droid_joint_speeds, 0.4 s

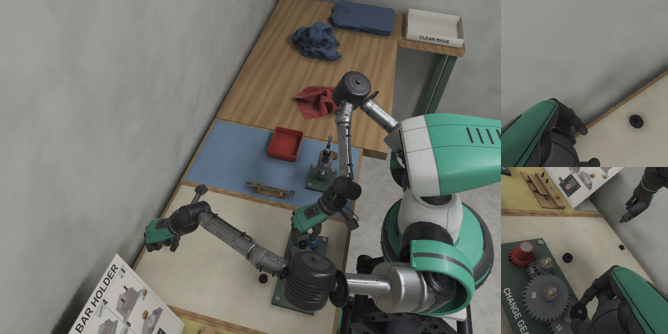R joints 123 28 -107 136 63 -66 89, 346 38 72, 0 -1 -100, 88 47 0, 10, tips 16 30 124, 16 64 126, 7 45 62, -10 43 56, -22 42 51. L joints 118 27 -120 63 92 -49 39, 718 185 102, 1 0 -100, -100 -1 -1, 22, tips 15 -21 124, 15 -73 125, 6 -43 74, -10 -41 65, -21 -39 59. Torso joints 225. Base. Camera 329 856 1142, 16 -70 -70, -96 -26 4

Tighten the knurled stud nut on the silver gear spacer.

[0.00, -0.81, 0.14, -0.55, 0.75, -1.16, 1.87, 1.00, 0.000, 0.000, 0.000, 0.000, 0.000, 0.000, 0.000, 0.000, 0.000, 0.000, 0.000, 0.000, 0.000, 0.000, 0.000, 0.01, 0.00, 0.00, 0.01, 0.00, -0.01, 0.00, 0.77, 0.000, 0.000, 0.000, 0.000, 0.000, 0.000, 0.000, 0.000, 0.000, 0.000, 0.000, 0.000, 0.000, 0.000, 0.000, -0.003, 0.000, 0.000, 0.000]
